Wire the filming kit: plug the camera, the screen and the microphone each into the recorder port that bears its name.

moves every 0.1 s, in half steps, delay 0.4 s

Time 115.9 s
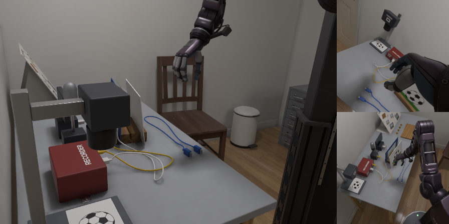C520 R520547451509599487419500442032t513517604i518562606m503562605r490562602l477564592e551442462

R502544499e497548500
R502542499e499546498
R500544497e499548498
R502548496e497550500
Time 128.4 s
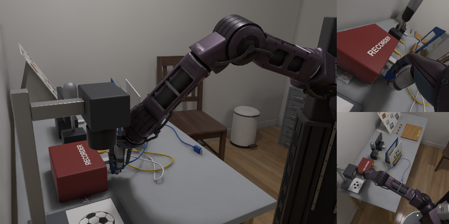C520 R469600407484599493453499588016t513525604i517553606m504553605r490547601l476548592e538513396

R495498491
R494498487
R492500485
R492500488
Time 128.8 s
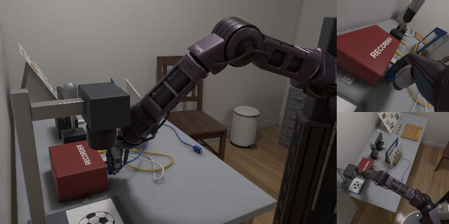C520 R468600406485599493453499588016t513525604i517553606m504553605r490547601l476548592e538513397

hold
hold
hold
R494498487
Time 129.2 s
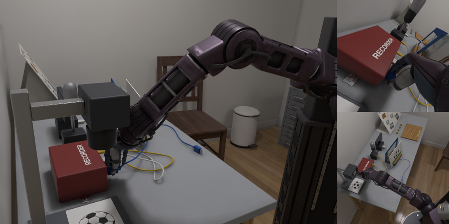C520 R467600406485599493454499589016t512525604i517553606m504554605r490547601l476548592e537515397

R493498483
R493500480
R490500477
R489500475
R488500474
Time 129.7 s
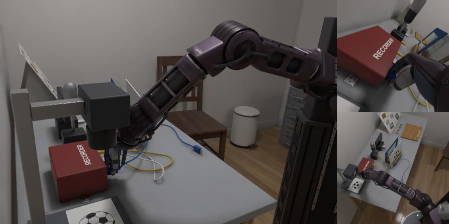C520 R466600405485599493454499589016t511525604i517553606m504554605r490547602l476548592e537515397

hold
hold
hold
R493498480
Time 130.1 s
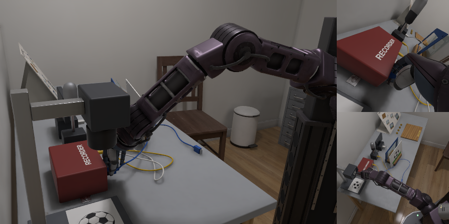C520 R466600404485599494454499589015t511527603i516555606m503555605r489548602l476548592e537517397

R491498481
R490498482
Rt505519493i501482494m500491497l501498500
hold
hold
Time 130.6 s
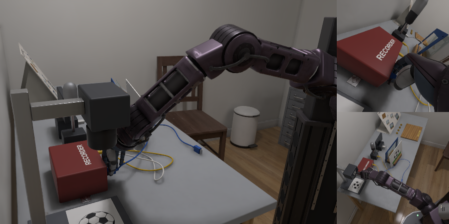C520 R465600404485599494454499589015t510527603i516555606m503556606r489549602l476549592e537517397

R494498490
R497498497
R502498499
R503498500
R504498499
hold
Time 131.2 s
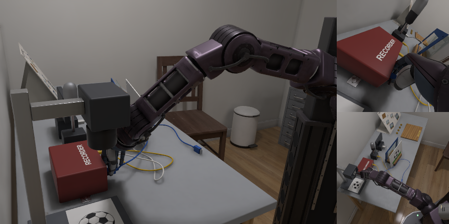C520 R465600404485599494454499589015t509527603i517554606m503555606r489549602l475548592e536518397

hold
hold
Rt503515495i499489496m500496498r500502500l500503500
Rt502502499i499499498m500502499r500506500l500508500
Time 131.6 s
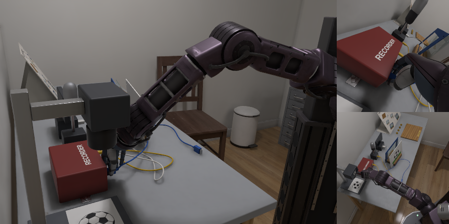C520 R465600405485599493453499588015t511526604i518553606m503554605r490548602l476547592e537516397

Rt502494501i499506500m500506500r500510500l500510500
Rt502492501i499507500m500506500r500510500l499512500
Rt501492501i500507500m500505501r500509500l500508500
Rt500496500i500504499m500502500l500506500
Ri500501500
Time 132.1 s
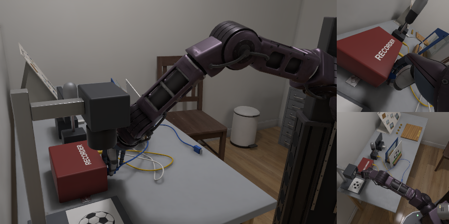C520 R465600405484598492453499588018t511525604i518555606m503556605r490551602l477552592e537515397

hold
R504496502i500499500
R504492502
R507482502
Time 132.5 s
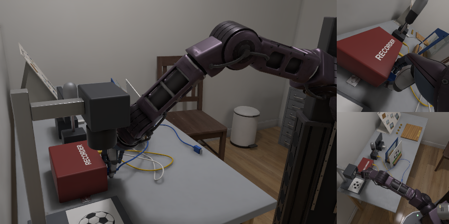C520 R465600405484598492453499588031t513517605i518562605m503561605r490561602l477562592e537515397

R511474504
R518466508
R522464513
R516474510
hold
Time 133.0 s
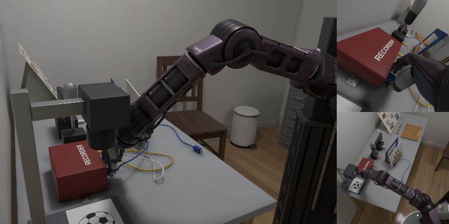C520 R466599405484598492453499588030t513518604i517560605m503561605r490561602l477563592e537514397

hold
hold
R503498500
hold
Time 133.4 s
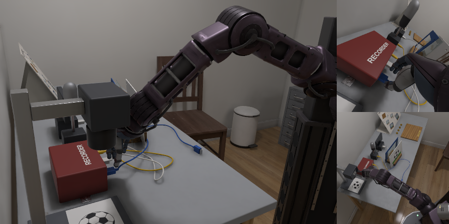C520 R469593407484598492453499588030t513518604i517560605m503561605r490561602l477563592e540507398

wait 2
R506486513493490495500r500497500l500497500
R515476529485476492500t500506499i500498500m500498500
R535468546477458489500t500503500m500497500
R553470554475444490500t500508499i500496500
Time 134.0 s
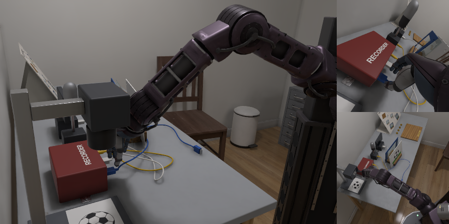C520 R469593407484598492453499588030t513518604i517560605m503561605r490561602l477563592e540507398

R570474558478434493500t500499500i500501500m501500500
R578482559482430495500t500507498i500496499m500498499
R584490559487430498500t500497501i500501500m500500501
R585496561491432502500m499500500
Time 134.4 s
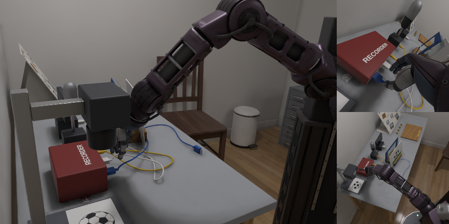C520 R472589411491598483441509580026t513521604i517559605m503559605r490559602l477560592e541499407

R591502564494434508500m500501500
R592506565494436511500e529486576
R592510565496438514500e522496571
R590516570496440517500
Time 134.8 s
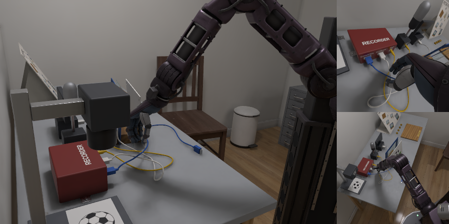C520 R486585422506595469413520545020t513525603i517557605m503558605r490559602l477560592e547487429

R587520572496442520500
R582524572494442521500e498532558
R579530572494442524500e483546547
R573536569493446522500e480558550
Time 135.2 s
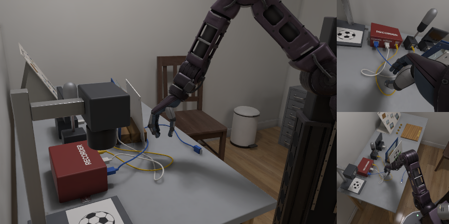C520 R503586435512594469401514504025t513521605i517558605m503558605r490559602l477560592e552484444

R560540554495456518500
R544540538498470513500
R528530520502484509500
R515520508504492505500
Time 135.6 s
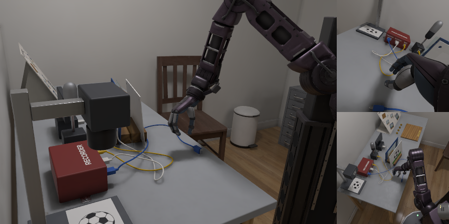C520 R519591449510595470406499465025t513521605i517558605m503558605r490559602l477560592e553489455

R506510500503498503500
hold
hold
hold
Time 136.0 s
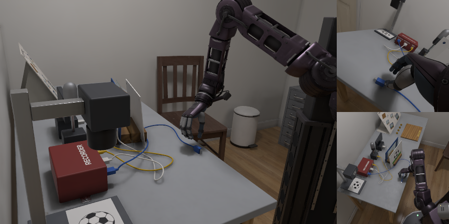C520 R528598457507595470417489445025t513521605i517558605m503558605r490559602l477560592e551498464

hold
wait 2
R502500496
hold
hold
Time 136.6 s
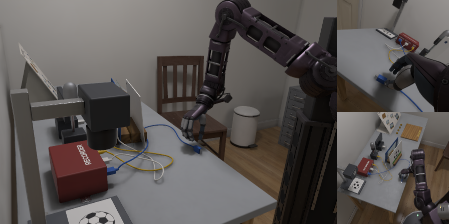C520 R529599458506595471418488444025t513521605i517558605m503558605r490559602l477560592e551499465

R500498497
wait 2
R509514489
R515530481
R513538481
R505532490502500499500
R502524496
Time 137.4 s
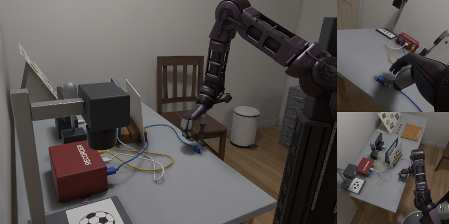C520 R529599457506595471418488444025t513521605i517558605m503558605r490559602l477560592e551499465

R502516499
R503510497
hold
hold
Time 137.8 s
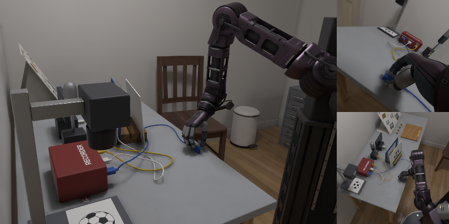C520 R530605455506595471418488444025t513521605i517558605m503558605r490559602l477560592e549504466

hold
Rt500506499i500489500m500489500r500490500l500490500
hold
Rt500506500i500494500m500495500r500496500l500494500
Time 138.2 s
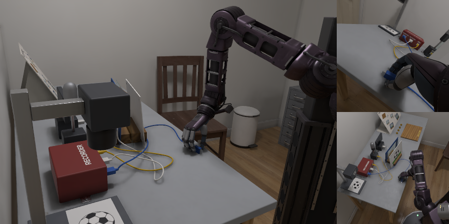C520 R531608455507596471418489444025t513521605i517558605m503558605r490559602l477560592e548506466

Ri500496500m500497500r500496500l500497499
Rt500503500
Ri500498500
Rt501516494i500492496m500497498r500495500l500496500
Rt504530486i499484492m500493496
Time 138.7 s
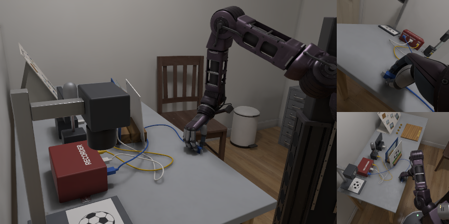C520 R531608455506596471418489444011t513526604i518550605m503550605r489551602l477551592e548506466

Rt504533482i499482491m501491495
Rt504530484l500498500
Rt504531483i500481492r501495498l500498500
Rt504529484m500491496
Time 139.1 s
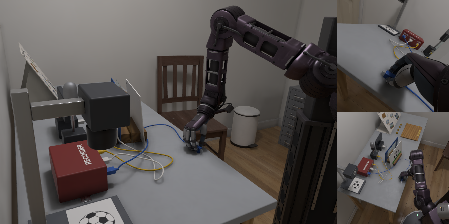C520 R530608455506596471418489444008t513528604i518548605m503549605r489547602l477549591e548506466

Rt503527485i502481492
Rt502525488i503482493m500492497
Rt501522490i504482493m501493497r500499500
Rt500520491m501494498
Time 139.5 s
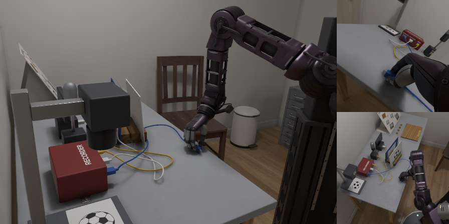C520 R530608455506596471418489444005t514531603i514550605m504549605r490543602l477546592e548506466

R502496499t499517493i502485495m500495498r500501500
R502488499m500494498r500499499l500498500e498490501
R502474499t499516494i497488496r500498499e498476501
R502460499t500514495i500488496m500495498r500499500e498462501
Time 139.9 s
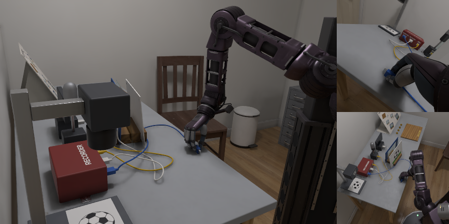C520 R530608455506596471418489444005t516532603i517551606m504548605r490542601l477545592e548506466

R502446499t500512496i500489497e500450497
R502438499t499511497i500490497e502444496
R502444496i499491497m500496499e500448497
R502448496t499510497i500492497m500497499e500452500
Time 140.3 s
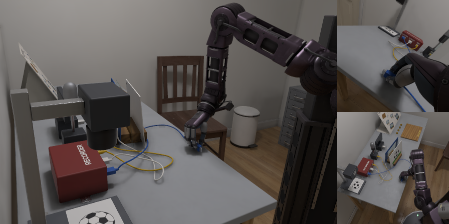C520 R530605455506596471418489444006t514530604i517550606m504548605r490543602l477543592e548503467

R502452499t500509497i500493498e498454501
R502450499t500509498l500499500e500452500
R502452499t500508498i499494498e499454498
R503452497t499507498i499495498e499456498
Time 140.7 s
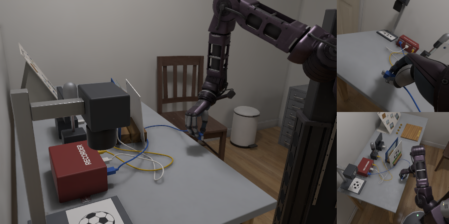C520 R530594455506596471418489444007t514528605i518549606m503548605r490543602l477543592e548493466

R502454499t500507498e497458500
R502454499t500506499i500496499m500498500e498458501
R500456497e498458501
R502458496t500505499e497462503
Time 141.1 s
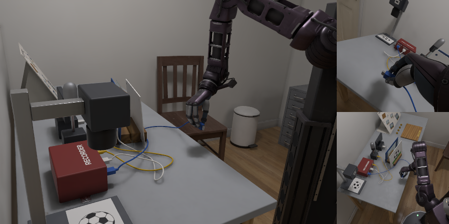C520 R530585455506596471418489444008t513527605i518548606m503548605r490543602l477542592e549484466

R503468497e494470502
R503482497t499505499r500501500
Ri500497499
Rt500505499
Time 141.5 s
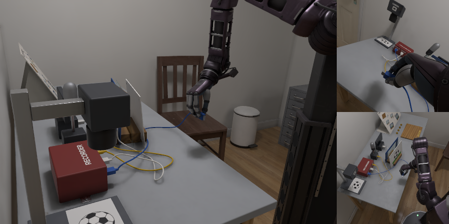C520 R530576455506596471418489444008t513527605i518548606m503548606r490543602l477542592e548475466

hold
Rt500505499
R502498499
R498494491503502497500
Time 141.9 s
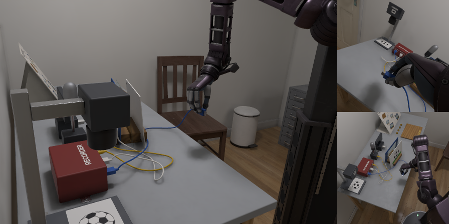C520 R530573455507596471418489444009t513526606i518548606m503547606r490544602l477542592e548471467

R489486472511504491500
R479476449520512483500
R471470424527524476500
R470470412527536471500
R474474413522548470500
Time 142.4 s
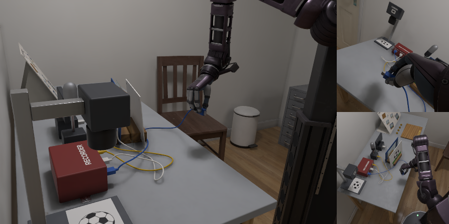C520 R530573454507596472417490445009t513526606i518548606m503547606r490544602l477542592e548469465

R478480423513552470500
R476484430508556469500
R473484433502554466500
R470480433500552463500
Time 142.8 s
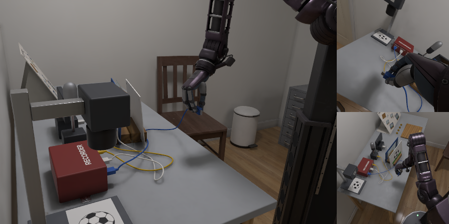C520 R525568443518597485410510457009t513526606i518548606m503547606r490544602l477542592e548459454

R467476436495548461500
R466472437494546457500e490532543
R465470435490544455500e480542528
R465468433487542455500e473546515
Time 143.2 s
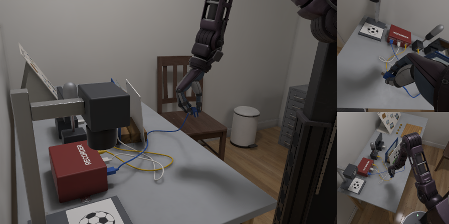C520 R521565429533593482406532492009t513526606i518548606m503547606r490544602l477542592e548454445

R465468433484542455500
R465468435480542456500
R464470438477542456500
R464470438473542457500
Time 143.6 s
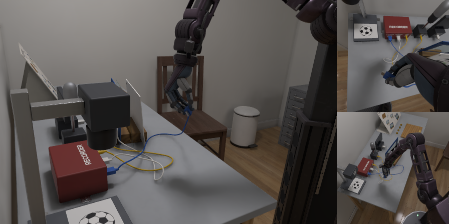C520 R515559417549580466420557518009t513526606i518548606m503547606r490544602l477542592e547458452

R466470440471544461500
R467472438468546464500
R468472440467546465500
R468474440464548468500
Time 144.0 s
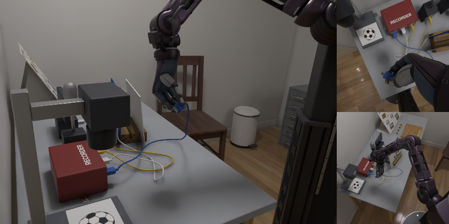C520 R507553404557558442447580528009t513526606i518548606m503547606r490544602l477542592e542468453

R469478447466546474500
R476484457472538480500
R485490468480528486500
R493494480486518493500
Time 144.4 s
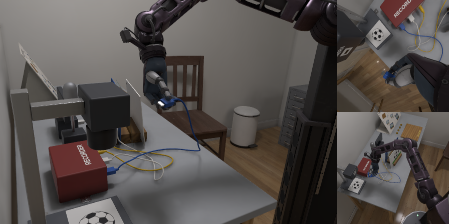C520 R500546391547530417477595521009t513526606i518548606m503547606r490544602l477542592e537477453

R497496487492510497500
hold
hold
hold
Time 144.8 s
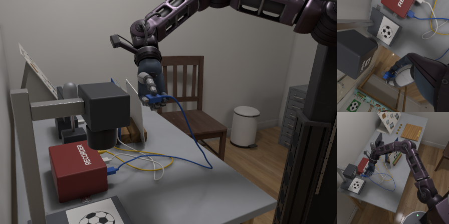C520 R494542382527506404496600505009t513526606i518548606m503547606r490544602l477542592e536483454

hold
hold
hold
hold
hold
